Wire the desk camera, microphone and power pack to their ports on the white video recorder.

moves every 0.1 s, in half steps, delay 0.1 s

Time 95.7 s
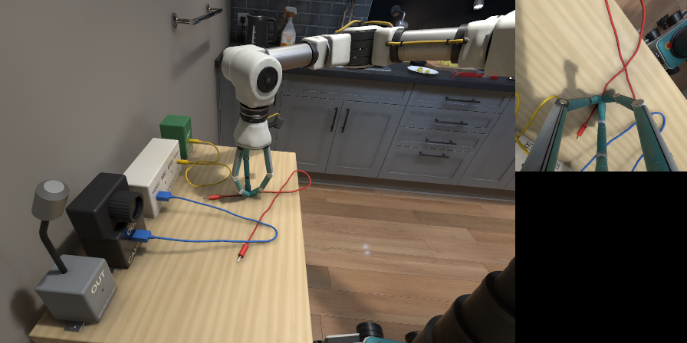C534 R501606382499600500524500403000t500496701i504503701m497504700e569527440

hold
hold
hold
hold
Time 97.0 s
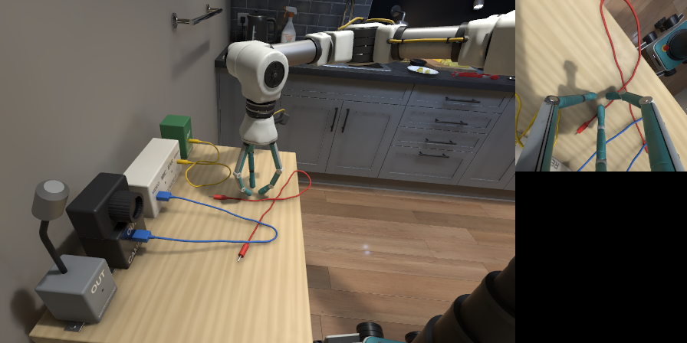C534 R503603382500600500524500403021t500483700i514508700m486508699e570525441

R441490479500480500500
R446498480500480500500
R457500484500484500500
R473500490
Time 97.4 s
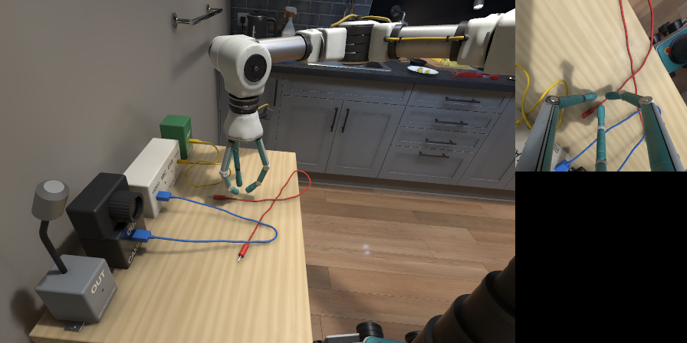C534 R495601380501600500534500406020t500484700i514508700m486508699e563524435

R486498495
R495498497
hold
hold
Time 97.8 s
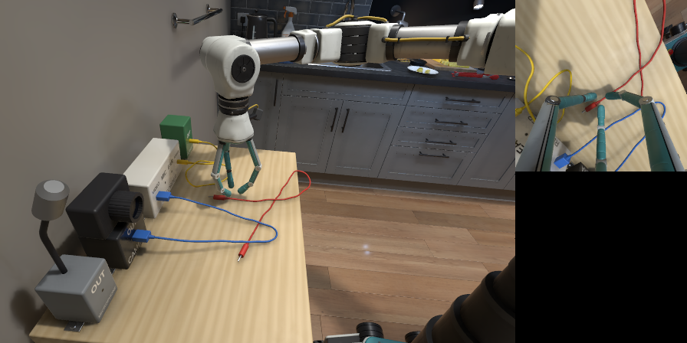C534 R491601379501600500538500407020t500484700i514508700m486508699e561524433

hold
R499500494500508500500
R494502491500520500500
R487506489500532500500
R485508487502540500500
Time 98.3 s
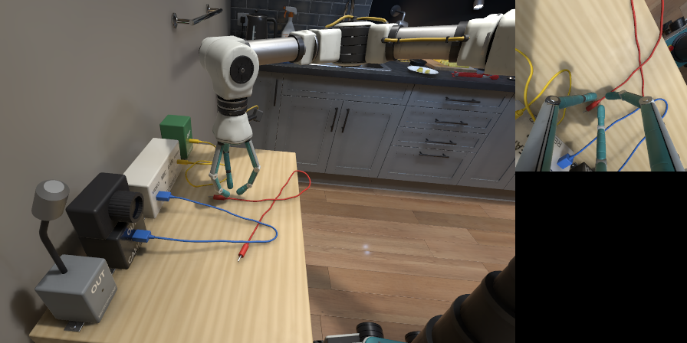C534 R490602378501600500532500405020t500484700i514508700m486508699e560524432

R487510487502536500500
R489514490500530500500
R494516493500518500500
R499518496
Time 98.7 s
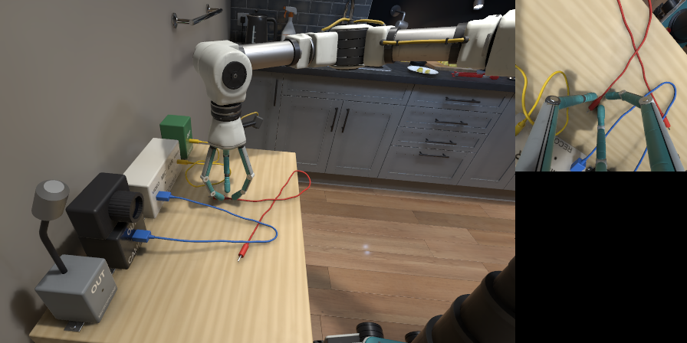C534 R488604376501600500512500401020t500484700i514508700m486508699e558526430

R501514496
R501510498
R501504498
hold
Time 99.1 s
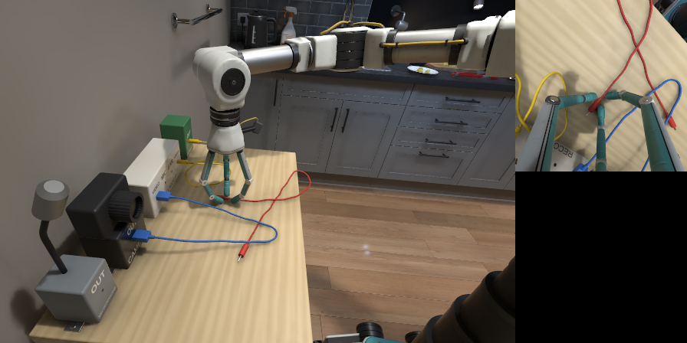C534 R487606376501600500510500400020t500484700i514508700m486508699e558527429

hold
R503502497t500505500i496498500m504498500
hold
R505504497t500505500i496498500
Rt500505500i496498500m504498500
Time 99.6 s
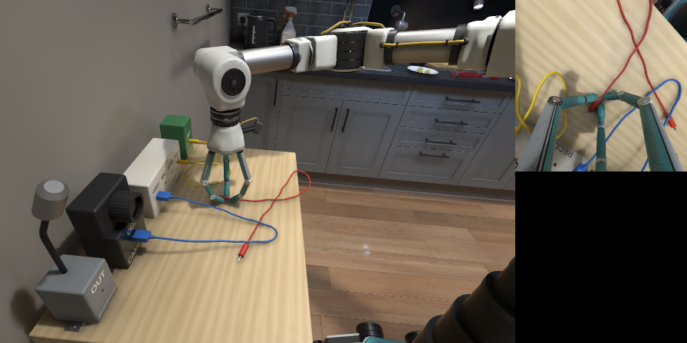C534 R487606376501600500510500400013t500487700i512507700m489507699e558527429

R504506499t500501500i495498500m500499500
Ri495497500
Rt500499500i495497500m499500500
R504506499i495497500
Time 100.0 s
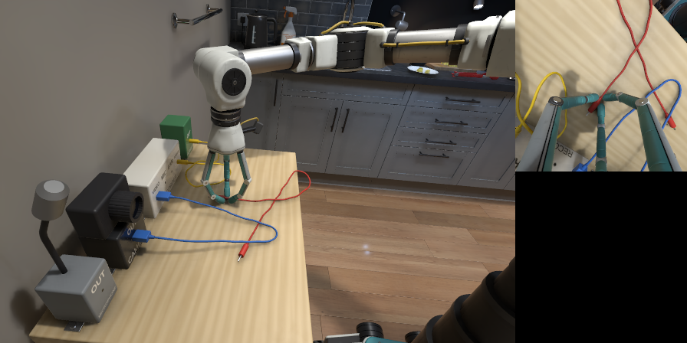C534 R487606376501600500510500400011t500488700i509505700m489507699e558527429

Ri495497500
Ri494497500
Ri494497500
R502504500i494497500
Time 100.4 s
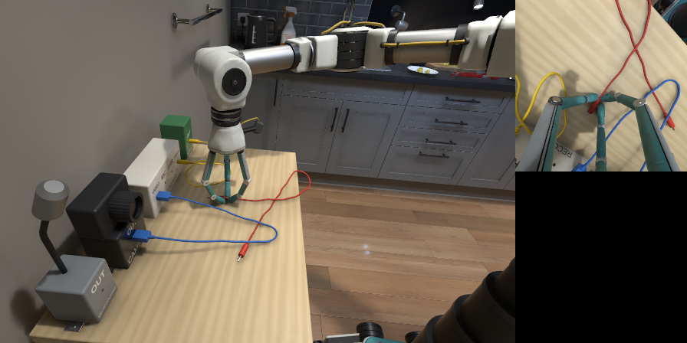C534 R488606376501600500510500401010t500487700i506503700m488507700e558527429

Ri494496500
R500502500t500502499i497498499m501499499
R500498500t500508497i491495496m509495497
R500492500t500515495i484490492m516491494
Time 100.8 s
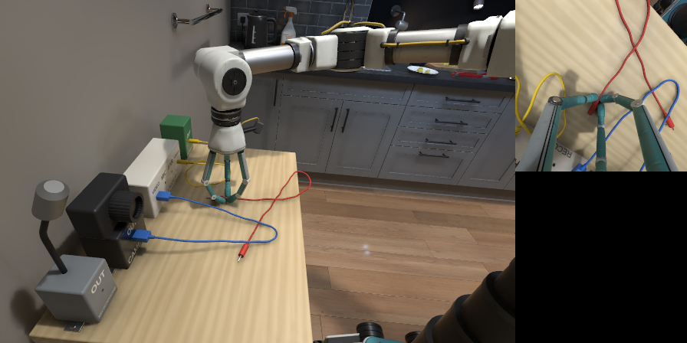C534 R488606376501600500510500400006t500487700i503502700m489506699e558527429

R502484500t500518494i479487489m519489492
R502476500t500514495i483489491m514492494
R501476498t500511496i485490493m510494496
R501480498
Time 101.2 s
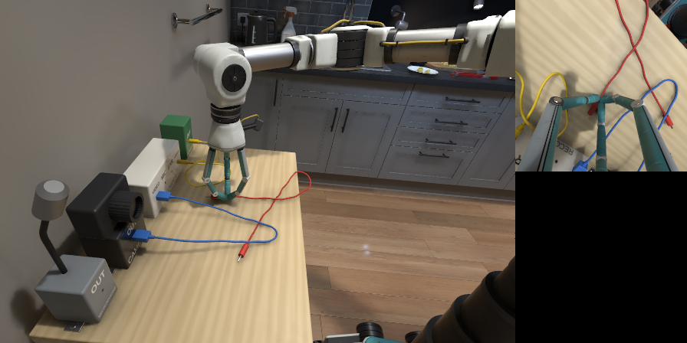C534 R488604376501600500510500401000t500490699i502502699m495504698e558526429

hold
hold
hold
hold
R501484498
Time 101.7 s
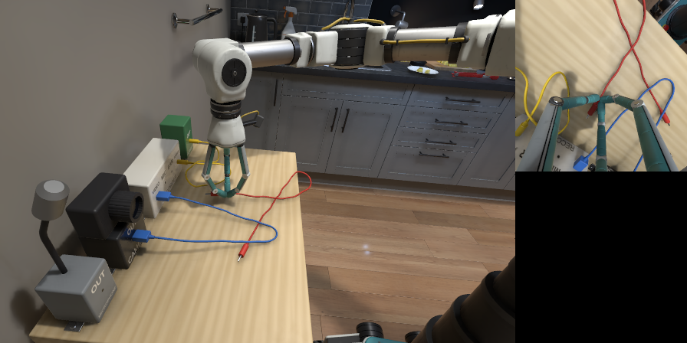C534 R488602376501600500510500401000t500490699i502502700m495504698e558525429

R498470499500502502500
R483454496501506504500
R462448495501510506500
R435454493500516508500
